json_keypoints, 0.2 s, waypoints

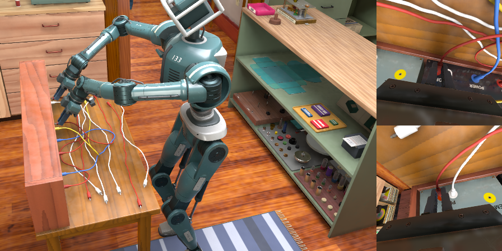R 575 -335 932, 58 0 -81, 1 100 0, 11. L 577 -124 932, 57 -1 -82, 1 100 0, 11. Base. Camera 618 1392 1979, -32 -75 -58, -94 35 7
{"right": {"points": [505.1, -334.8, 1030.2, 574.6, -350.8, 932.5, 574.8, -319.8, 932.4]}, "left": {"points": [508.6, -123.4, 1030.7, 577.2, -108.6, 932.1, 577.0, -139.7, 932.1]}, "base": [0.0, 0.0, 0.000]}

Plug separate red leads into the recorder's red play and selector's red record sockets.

{"right": {"points": [506.2, -334.5, 1030.4, 575.7, -345.3, 932.6, 575.8, -325.0, 932.6]}, "left": {"points": [509.2, -123.6, 1030.7, 577.7, -114.3, 932.1, 577.5, -134.3, 932.2]}}
